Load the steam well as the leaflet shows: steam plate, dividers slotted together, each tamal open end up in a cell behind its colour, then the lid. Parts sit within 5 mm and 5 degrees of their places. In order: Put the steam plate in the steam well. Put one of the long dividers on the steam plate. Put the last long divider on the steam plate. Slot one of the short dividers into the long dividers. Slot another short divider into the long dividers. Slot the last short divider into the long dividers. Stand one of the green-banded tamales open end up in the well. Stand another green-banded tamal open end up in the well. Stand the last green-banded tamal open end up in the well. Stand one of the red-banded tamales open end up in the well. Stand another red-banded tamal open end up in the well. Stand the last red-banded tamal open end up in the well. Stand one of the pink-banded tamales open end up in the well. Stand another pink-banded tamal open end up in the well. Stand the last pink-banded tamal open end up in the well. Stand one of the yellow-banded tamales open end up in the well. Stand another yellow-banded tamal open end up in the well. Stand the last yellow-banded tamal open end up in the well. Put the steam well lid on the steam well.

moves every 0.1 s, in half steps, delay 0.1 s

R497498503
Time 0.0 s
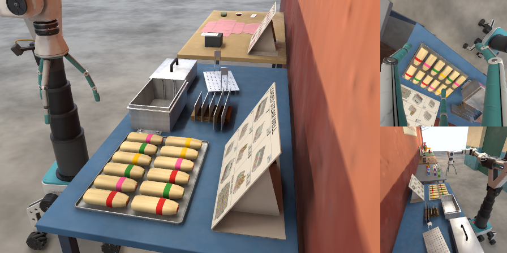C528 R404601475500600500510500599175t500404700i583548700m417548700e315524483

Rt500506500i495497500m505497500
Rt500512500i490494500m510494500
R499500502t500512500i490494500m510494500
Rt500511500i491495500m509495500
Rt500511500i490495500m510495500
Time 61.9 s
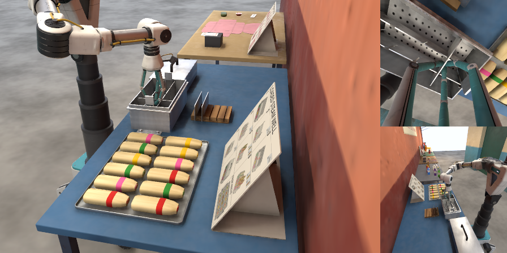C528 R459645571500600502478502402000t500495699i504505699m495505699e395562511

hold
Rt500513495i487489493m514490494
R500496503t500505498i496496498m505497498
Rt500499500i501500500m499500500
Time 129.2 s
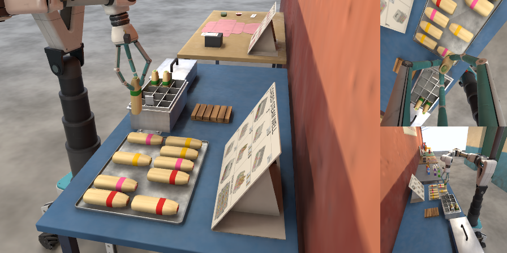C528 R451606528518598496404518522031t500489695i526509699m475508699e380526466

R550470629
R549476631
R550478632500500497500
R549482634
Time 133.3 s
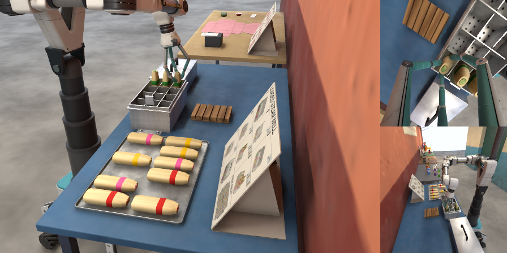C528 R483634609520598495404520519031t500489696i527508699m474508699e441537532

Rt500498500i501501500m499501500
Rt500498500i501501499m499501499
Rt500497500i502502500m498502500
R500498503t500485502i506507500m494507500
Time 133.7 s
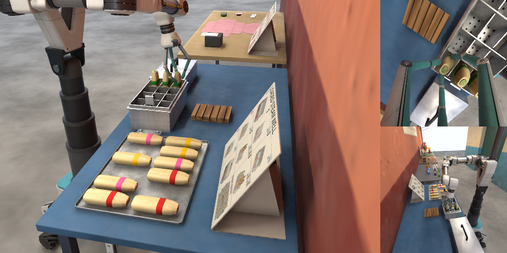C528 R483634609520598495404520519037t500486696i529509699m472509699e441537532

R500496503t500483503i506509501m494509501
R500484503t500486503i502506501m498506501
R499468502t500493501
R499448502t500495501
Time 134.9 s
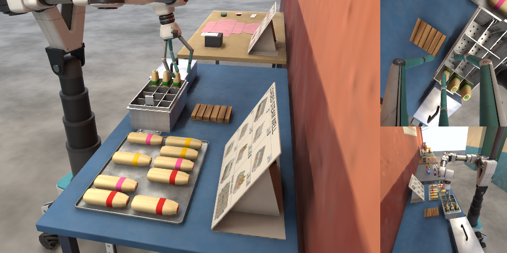C528 R484621589520598496404521519060t500464700i532518700m468519700e435530516

R505514368e442502405
R505518370
R505518370500502500500
R505522370
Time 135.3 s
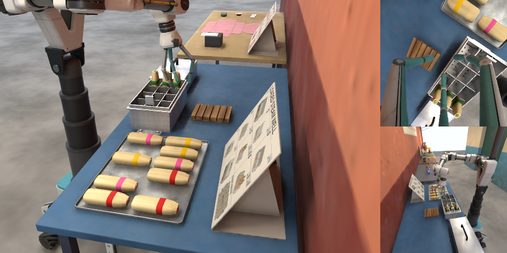C528 R485624564519598496404519520060t500464700i532518700m468519700e423530496

R505522370
R505526370499500502500
R504526372
R507528372
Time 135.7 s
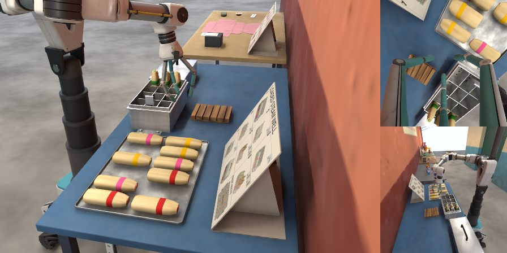C528 R486628544518598496404519520060t500464700i532518700m468519700e414533486

R507528372499502502500
R505530370
R504532372e444520460
R504532372e452522467
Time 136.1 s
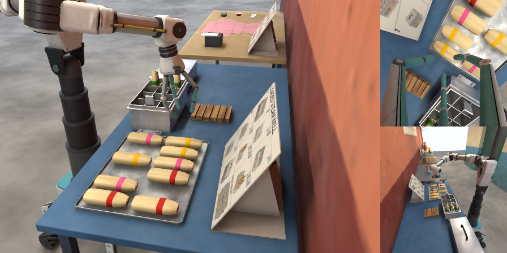C528 R487633522517598496404518521060t500464700i532518700m468519700e405537478

R506532373e454522471
R506534373e460526476
R506534373500502500500e464526480
R504536375
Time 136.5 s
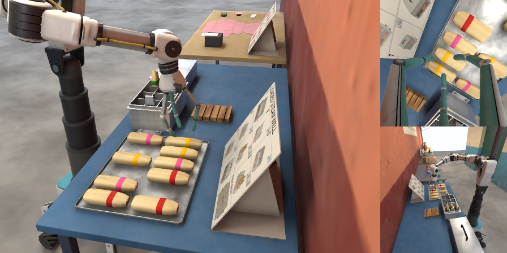C528 R488639500517598496404518521060t500464700i532518700m468519700e397540473

R504538375
R505536380
R504532388
R502526412
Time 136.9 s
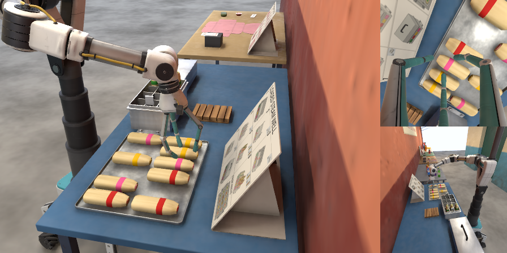C528 R489645479517599496404517522060t500464700i532518700m468519700e393545471

R501518438
R502508467
hold
hold
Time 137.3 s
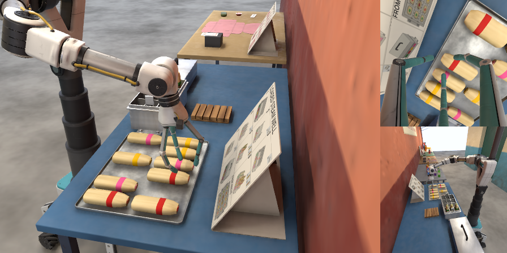C528 R489649468517598496404517522060t500464700i532518700m468519700e392549471

R499498504499500502500
hold
hold
hold
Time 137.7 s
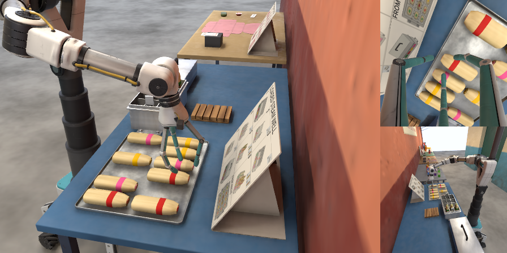C528 R489649468516599496404517521060t500464700i532518700m468519700e392549471

R499496502
R499498502
R499504502
R497514503
R496530502501502498500
R495542503
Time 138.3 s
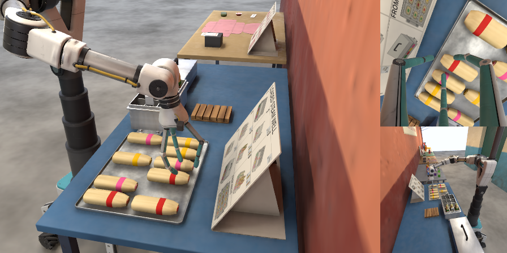C528 R489650468516599496404517522060t500464700i532518700m468519700e393549471

R496548502
R497548503t500503500i497499500m503498500
R499540502t500505500i495497500m505497500
R497528503t500505500i495497500
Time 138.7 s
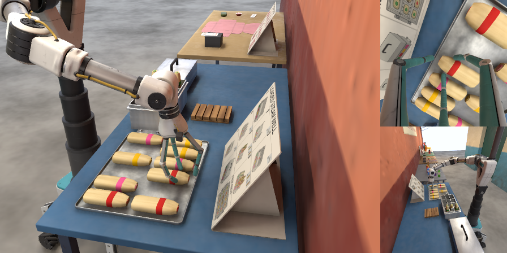C528 R489659468517599497404517523056t500466700i530518700m470518700e393553472

R497514503t500502499i497499499m503498499
Rt500504499i493497498m508496498
Rt500506498i490495497m511495497
hold
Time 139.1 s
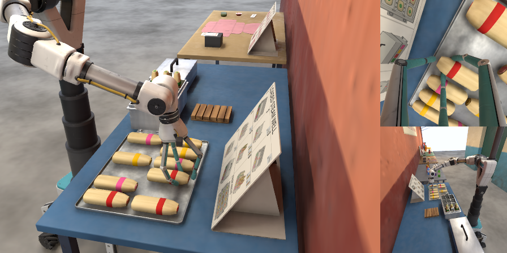C528 R489662468517598496404517522048t500471699i528514699m472514699e394556473

hold
R500498503
Rt500495502i498502501m502503501
Ri498503501
Ri497503501
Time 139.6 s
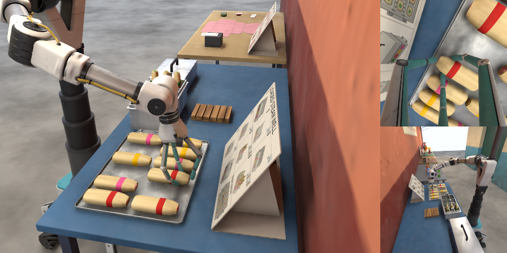C528 R489662468517598496404517522047t500472699i528514699m472514699e394556473

R497496503m503502500
R497484503i495501500m504502500
R497466503
R500446503i494500500
R500432503m505499499
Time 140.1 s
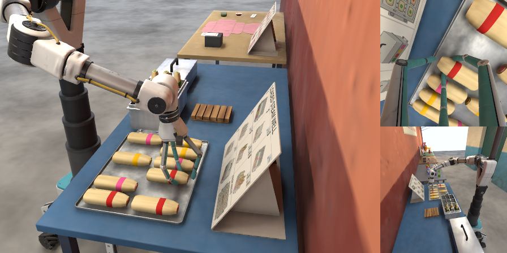C528 R489660468517599496404517522050t500470699i528517700m472517700e393555472

R490426505
R478424507i494498499m506498499
R451430514i494498498e450456473
R432438518i493498498m507497499
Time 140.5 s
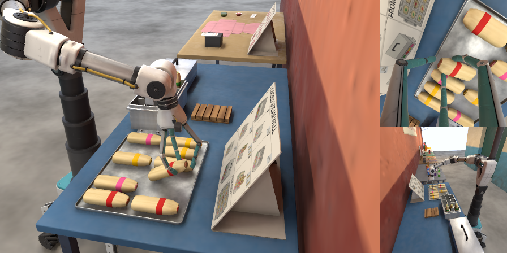C528 R488649468517598496404518522050t500470699i527517701m472517700e390549470

R419454521i493498498m507497498
R418470522
R426484519m508498498
R439494516t500503500i496499499m504499499
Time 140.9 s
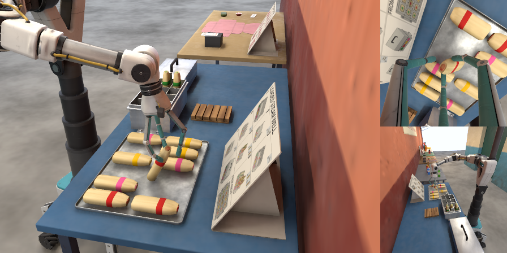C528 R476641471518598496404518522048t500470699i527515700m473515700e378542465

R461498512t500505500i498500500m502501500
R484500507t500505500m501501500
Rt500505500i499501500
Rt500501500i496499499m504500499
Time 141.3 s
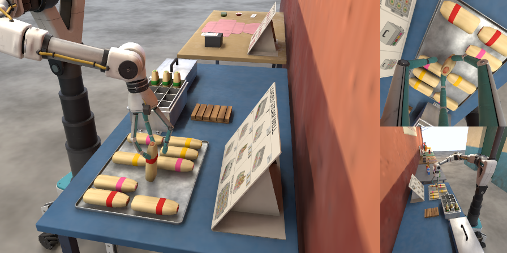C528 R468640473517598496404518522045t500475699i527514700m472515700e371541463

Rt500504499i491496498m509496498
Rt500506498i487494497m513494497
hold
hold
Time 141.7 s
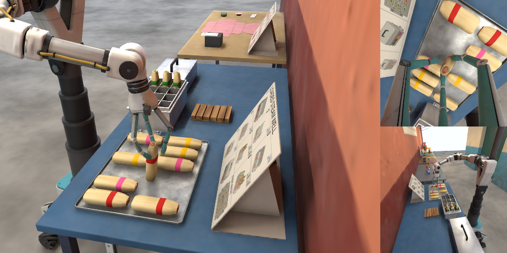C528 R468640473517598496404517522039t500481698i526512699m473512699e372541463

hold
hold
hold
R500496503
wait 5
R499498504
hold
hold
hold
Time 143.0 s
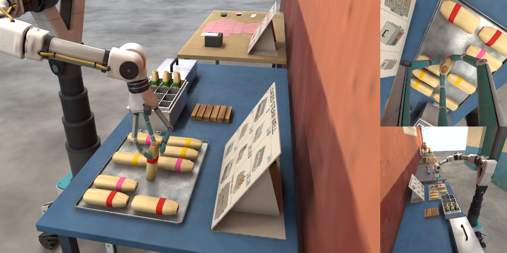C528 R468640473517598496404517522037t500483697i526510699m473511699e372541463

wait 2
R500482503t500502499i486497497m514497497
R499466504t500506498i480493495m519493495
R498450512t500506498i479493494m520493494
R495444527
R493434554
